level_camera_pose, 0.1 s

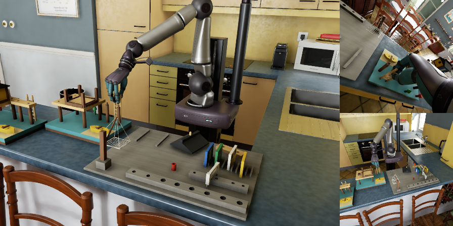R -207 372 1088, -7 100 -7, -50 -9 -86, 0, tips 15 41 124, 24 53 125, 6 54 125, -10 43 56, -22 42 51. Base. Camera 496, 1 36 93, 100 -3 0
R448593522493600493450491414000t500500500i500500500m500500500r500500500l500500500 B500500500

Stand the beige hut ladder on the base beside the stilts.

R448595522493600493450491414000t502511496i498494498m499494497r500499500
